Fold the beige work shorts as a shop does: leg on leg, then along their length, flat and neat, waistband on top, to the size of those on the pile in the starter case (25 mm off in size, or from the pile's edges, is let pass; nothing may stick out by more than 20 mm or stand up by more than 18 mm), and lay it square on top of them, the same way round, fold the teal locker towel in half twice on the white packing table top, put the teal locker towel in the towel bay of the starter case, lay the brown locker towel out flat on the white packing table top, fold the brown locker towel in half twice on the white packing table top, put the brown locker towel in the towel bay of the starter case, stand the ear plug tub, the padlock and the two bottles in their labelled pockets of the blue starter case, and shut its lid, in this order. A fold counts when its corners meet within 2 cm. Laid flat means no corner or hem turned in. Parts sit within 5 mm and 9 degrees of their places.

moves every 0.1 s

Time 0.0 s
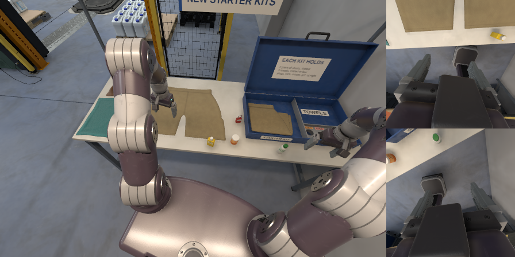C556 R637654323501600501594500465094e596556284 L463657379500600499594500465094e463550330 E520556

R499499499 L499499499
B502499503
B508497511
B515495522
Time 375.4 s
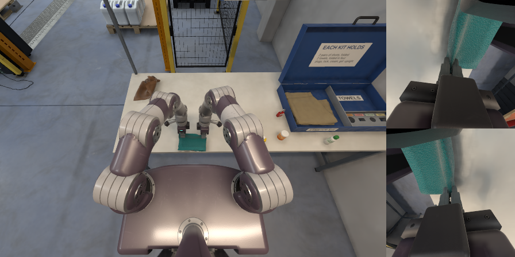C562 R515730358500598480500520598008e524611338 L482730358501598479499479402009e472613335 E500562

R501504514 L499504515502500501500
R501504513501500500500 L499504514
R502504513 L499503514
R502504512 L499503513502500500500
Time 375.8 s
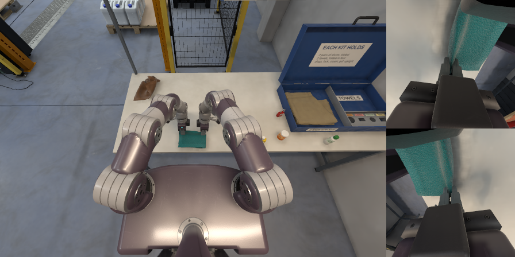C562 R516731364499598481501519598008e525616339 L482732364500598480499480402010e471619336 E500562

R502504511501499499500 L499503512
R502504510 L499503512
R501503509 L499503510502499501500
R502504508501500500500 L499503509
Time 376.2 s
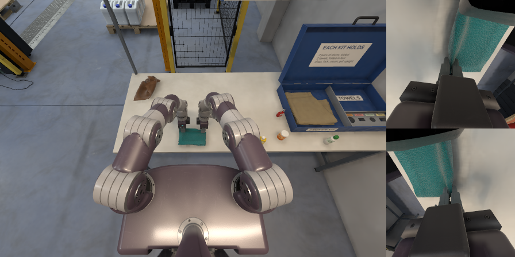C562 R515733369500598481500519598008e526620339 L482734369500598481500481402010e471623336 E500562

R502504507 L499503508
R502503504 L499502506
R502503501
hold
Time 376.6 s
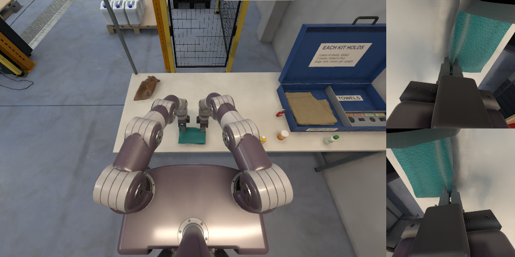C562 R516733371499598482501518598009e527623339 L482734371501598481500481402010e470626337 E500562

hold
R502500499500499499507 L499499500500500501505
R502498499499499499510 L499497500499500500510
R501498499498500499503 L499497501499500500500
R500496499499500500491 L500496500499500501497
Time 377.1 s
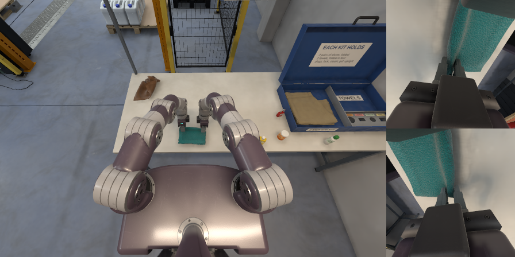C562 R516732371500598480501520598019e527623338 L482733371501598480500480402020e470625336 E500562

R500496498500500500491 L500496499
R501497499500500500511 L500497498500500500506
R501498500 L500497499
R500498501500499500508 L500497500500500500508
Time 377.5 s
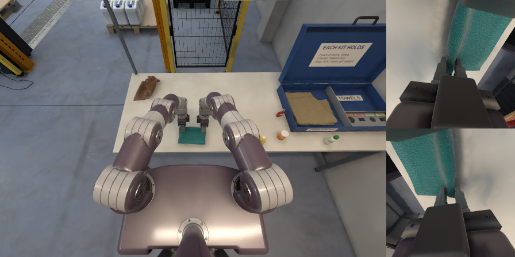C562 R516731371500598479501521598024e527622339 L482732371500598479500479402023e470625337 E500562

R500497501 L500497501501500500500
R500496501501500500508 L500496502502500500509
R500495502502501500500 L500495502
R500494502503500500506 L500494502502500500505
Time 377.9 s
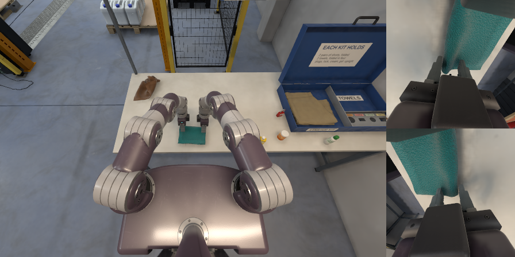C562 R516730372500598481500519598040e527621339 L482731372500598481500481402040e470623337 E500562

R500493502503500500500 L500493503503500500500
R500491502503500500500 L500491502503500500500
R500489501503500500500 L500489501503500500500
R500487502503500500504 L500486502503500500505
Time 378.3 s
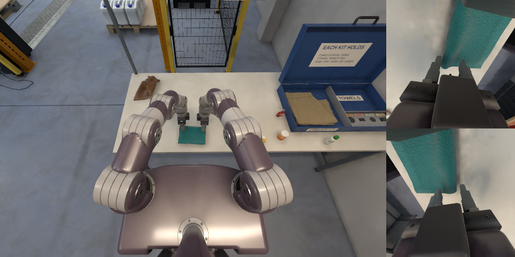C562 R516727373500599485500515599046e527615339 L482728373500599485500485401045e470618337 E500562

R500485502503500500500 L500485502503500500500
R500484501503500499500 L500484501503500500500
R500489500 L500489499502500501500
R500495499501500500500
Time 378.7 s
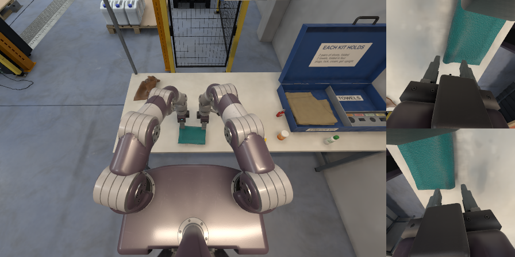C562 R516721375500599489500511599050e526609340 L482722375500599490500490401050e471611337 E500562

R500499499
hold
hold
hold
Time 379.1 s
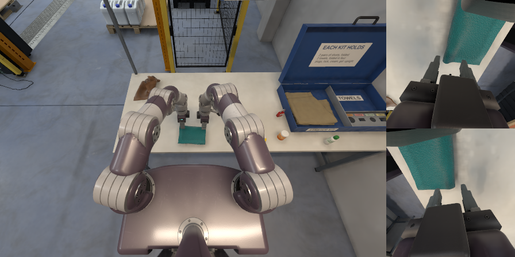C562 R516721374500599490500510599050e526608339 L482722374500599489500489401050e471611337 E500562

hold
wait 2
R499500498501500500495 L500500499501500500494
R498500498502500500486 L500500500502500500485
R497501498502500500500 L501501500503500500500
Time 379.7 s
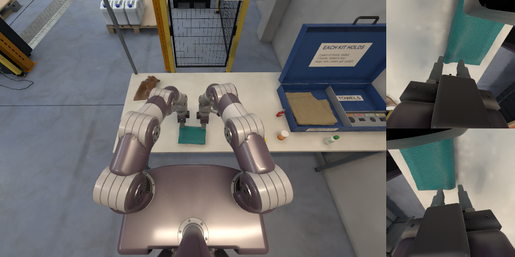C562 R515721374500600491500509600036e526608339 L482722374500600491500491400035e471611337 E500562

R496502497503500500489 L501502500503500500489
R497503497504500500500 L500503500503500500500
R497504497504500500488 L500504500504500500488
R497505497504500500500 L500505500504500500500
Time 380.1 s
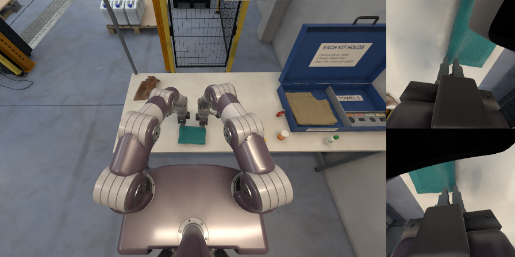C562 R514723373500600496501504600013e524607339 L482724375500600496500496400012e471611336 E500562

R498506498504500500495 L500506500504500500495
R499507499 L500507499503500500500
R500509499501500500495 L500508499502500500495
R500510499 L500510499
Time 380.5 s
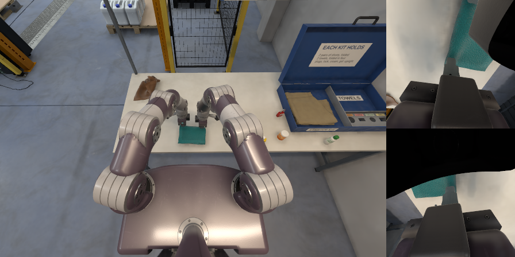C562 R513727373500600500500500600000e524610338 L482727375500600500500500400000e471613336 E500562

R500510499 L500510499
R500509499 L500509498
R500508499 L500508499
R500506499 L500506499
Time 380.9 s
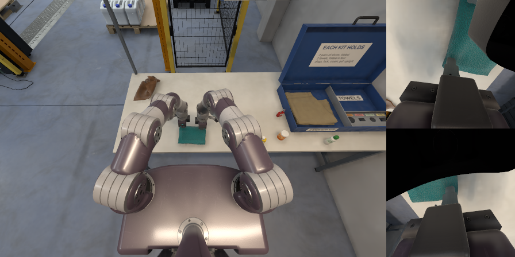C562 R513731373500600499500501600000e524615338 L482732375500600500500500400000e471618335 E500562

R500505499 L500505499
L500503499
hold
hold
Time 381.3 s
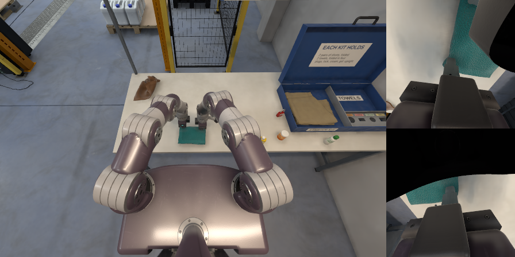C562 R513733373500600500500500600000e523616338 L482733375500600500500500400000e471619335 E500562

hold
R501499500 L500499500
L500499501
R500500501 L500500501
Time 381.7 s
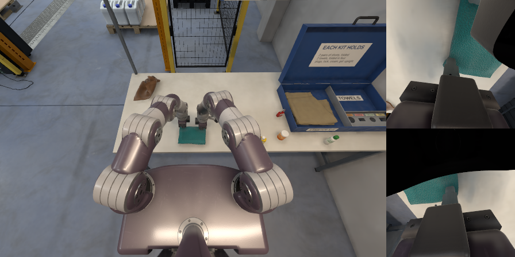C562 R513733374500600500501500600000e524616338 L482734376500600500500500400000e471620336 E500562

R500500502 L500500502
R500499503 L500499503
R500499503 L500498503
R500499502 L500499502
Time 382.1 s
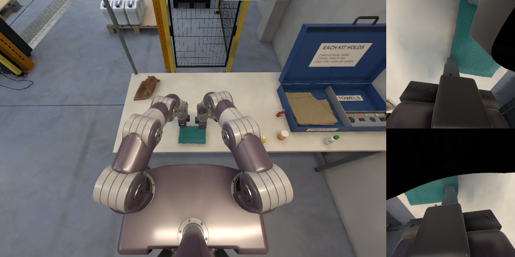C562 R513733375500600500500500600000e524617338 L482733377500600500500500400000e471621336 E500562

R500499501 L500500501
hold
L500499500
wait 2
R500494499501500500510 L500493499500500500510
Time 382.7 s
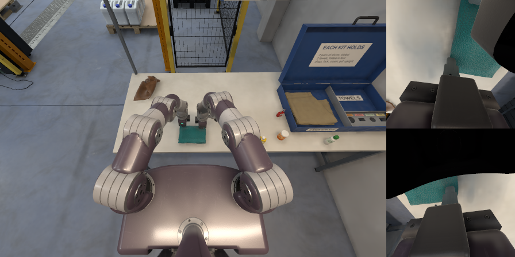C562 R513733375500600500500500600000e524617338 L482734378500600500500500400000e471621336 E500562

R500489499500500500515 L499488499500500500515
R501488499497500500500 L499488498498500500500
R501489499495500500513 L500490498495500500513
R501490500494500500500 L500490499494500500500
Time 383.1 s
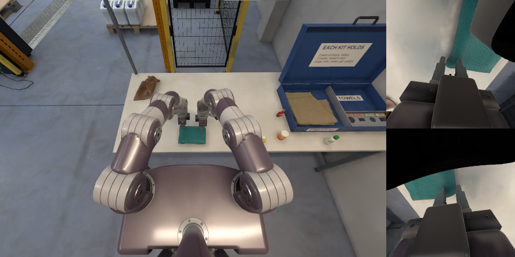C562 R514728375500600496501504600028e524614339 L482729378500600496500496400028e471618337 E500562

R502491501494500500512 L499491498493500500512
R503493500494500500500 L498493497493500500500
R503495500494500500508 L498494496494500500508
R503496501494500500500 L498496496495500500500
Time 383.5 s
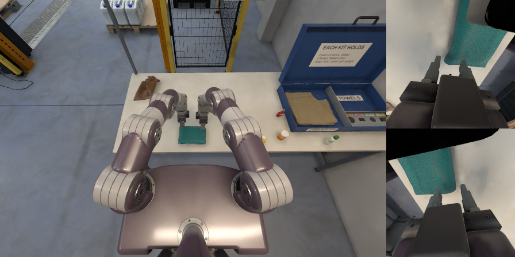C562 R515726376500599487500513599048e526616339 L481726377500599487500487401048e470619337 E500562

R503498500495500500500 L499497497496500500500
R502499499
L500499499499500500500
hold
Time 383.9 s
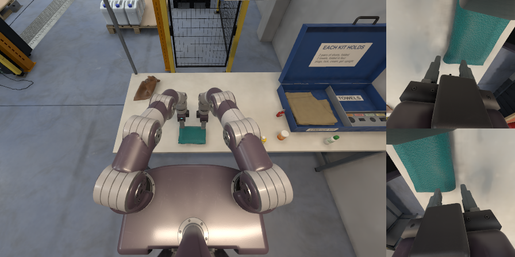C562 R515725376500598483500517598048e527618339 L481726376500598483500483402048e469620338 E500562

hold
hold
R500499498 L500499498
R500499497 L500499497 B502500500
R500499495 L500499495 B504500500
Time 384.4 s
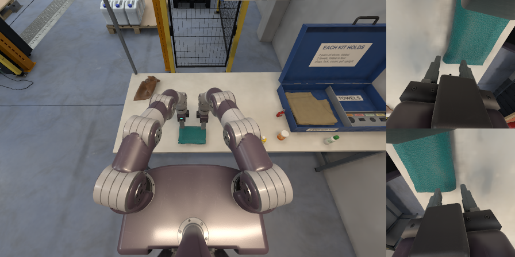C562 R515725376500599483500517599048e527618340 L481726376500598483500483402048e470620338 E500562

R500499495 L500500494 B505500500
R500499494 L500500493 B506500500
R500499491 L500498492 B507500500
R501499489 L500498490 B509500500
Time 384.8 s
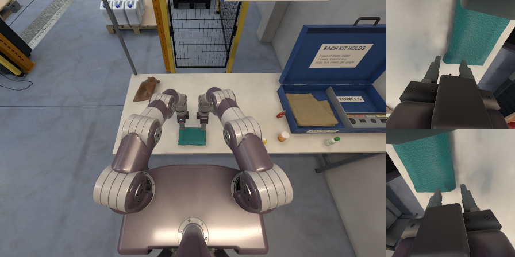C562 R515725373500598483500517598048e526616339 L481726373500598483500483402048e470618337 E500562

R501498489 L501499489 B510500500
R500499488 L501500488 B511500500
R500499487 L500499487 B512501500
R501499486 L500499486 B513501500
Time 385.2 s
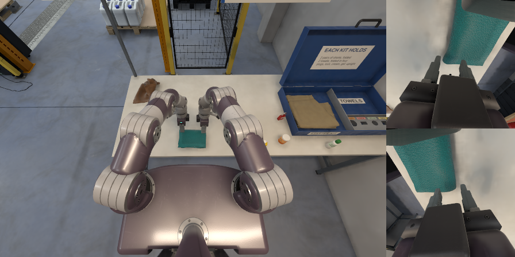C562 R515725369500599483500517599048e525612339 L481726369500599483500483401048e470614337 E500562

R501499485 L500499486 B514500501
R500499485 L500499485 B514500501
R501499485 L501499484 B515500500
R501499483 L501499484 B516500500
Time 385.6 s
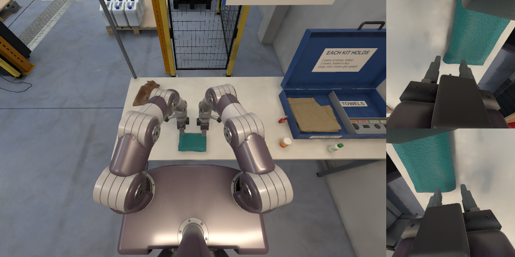C562 R516725362500599483500517599048e525608339 L481726362500599483500483401048e472610336 E500562

R500498483 L501499483 B516500500
R500499483 L500499483 B516501500
R500499483 L500499483 B517501500
R500499482 L500499482 B517500500
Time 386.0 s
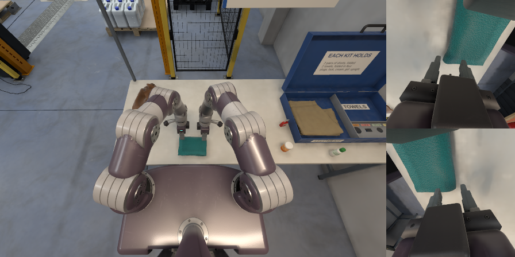C562 R516725355500599483500517599048e524605338 L482726356500599483500483401048e473607334 E500562

R501499483 L501500482 B516500501
R502499483 L502499483 B516500501
R501499483 L501499484 B516500500
R500499484 L500499484 B516501500
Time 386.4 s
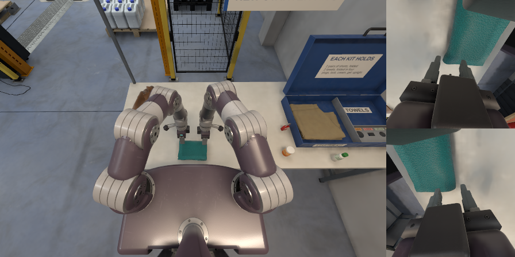C562 R516725348500599483500517599048e523602337 L482726348500599483500483401048e474604333 E500562

R500499484 L500499484 B515501500
R500499485 L500500485 B514500500
R500499485 L500499485 B514500500
R501499486 L501499486 B513500500
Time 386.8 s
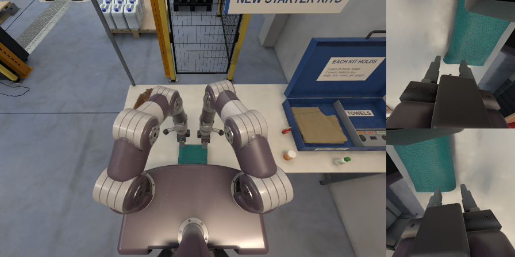C562 R516725342500599483500517599048e522601335 L482726342500599483500483401048e475603331 E500562

R501499488 L501499488 B512500500
R501499488 L501499489 B511500500
R500499489 L500500489 B510500500
R500499490 L500499491 B509501501
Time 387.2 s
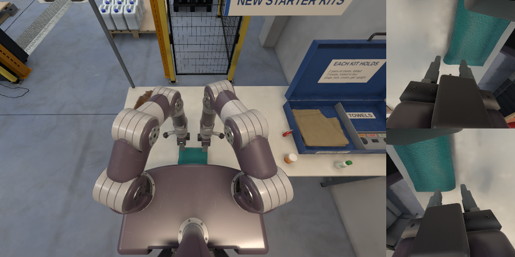C562 R516725337500599483500517599048e521600334 L482726337500598483500483402048e476602330 E500562

R500499492 L500499492 B508501501
R500499493 L500499492 B506500500
R500499495 L500499494 B504500500
R500499496e499500503 L500499496e500500499 B503500500
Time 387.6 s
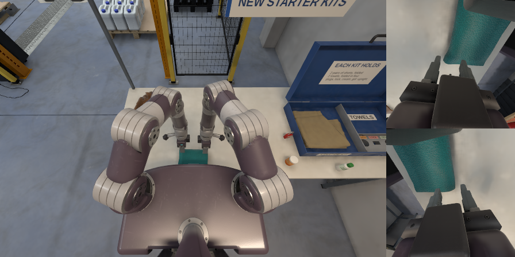C562 R516725334500599483500517598048e520600334 L482726334500598483500483402048e477601329 E500562

R500499497 L500499497 B502500500
R500500498
hold
hold
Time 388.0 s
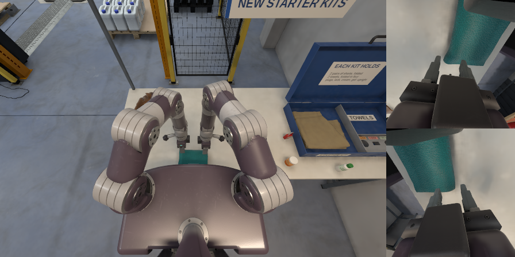C562 R516726334500599483500517599048e520601334 L482727334500598483500483402048e477602329 E500562

R500502498 L500502499
R501504498499500500497 L500504499499500500497
R501506498498500500500 L500506499498500500500
R500508499497500500500 L500508499497500500500
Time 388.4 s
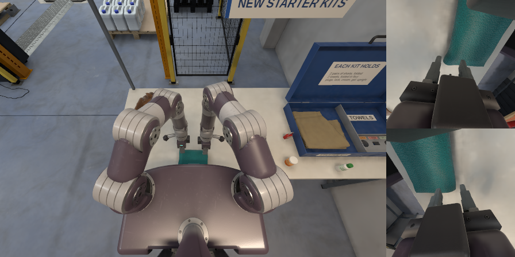C562 R517728334500598481500519598045e520603335 L482729334500598481500481402045e476604329 E500562

R500509498497500500500 L500509498497500500500
R500509498498500500500 L500509499498500499500
R501509498498501500500 L500509499498500500500
R500509499498501500500 L500509499498500500500
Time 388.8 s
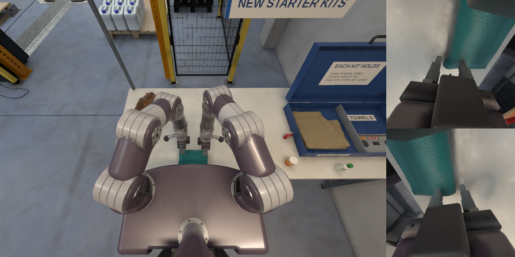C562 R517732333500597477501523597045e521608336 L482733334500597477500477403045e476609330 E500562

R500509499 L500509500
R500508500 L500508499
R500507500 L500506499
R500505499 L500505499
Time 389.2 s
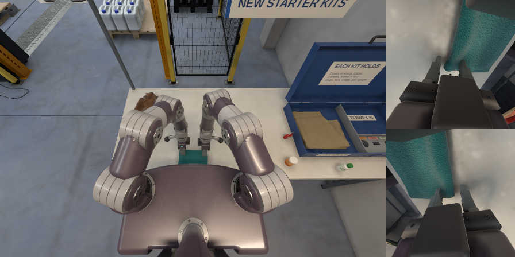C562 R517736333500597476501524597045e521612336 L482737334500597475500475403045e476613330 E500562

R500503499 L500504499
hold
hold
R500502498500500500494 L500502498500500500494
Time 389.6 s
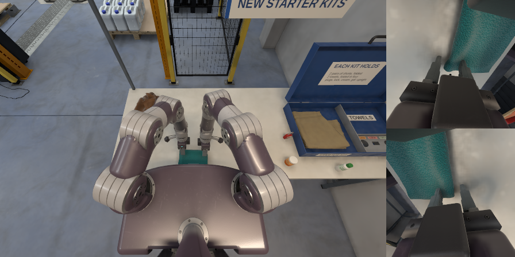C562 R517736334500597476501524597045e521612336 L482737335500597476500476403045e476614331 E500562

R500501496500500500489 L500501497500500500489
R500501495 L500501495501501500500
R500500496501499500495 L499501496503501500493
R501500495502499500500 L499501495503500500500
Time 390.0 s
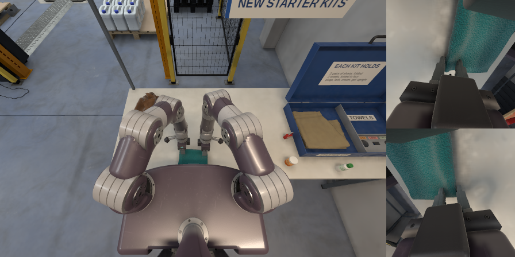C562 R516736333500597477501523597029e520612336 L482737333500597477499477403027e476613330 E500562

R501500495503500500492 L500501496503500500495
R500500495503500500500 L499501495503500501500
R500500496504500499495 L499501495503500501494
R500500495504500499500 L500501495503500500500
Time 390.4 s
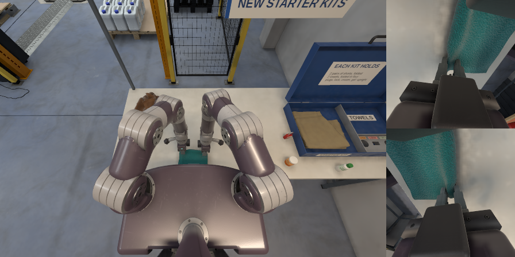C562 R516736332500598481501519598019e519610335 L482736332500598481499481402019e477611329 E500562

R500501495504500500492 L500501495504500500493
R501501495503500500500 L499501495504500501500
R501501495502500500492 L499502495503500501493
R501501495502500500492 L499502495502500500493
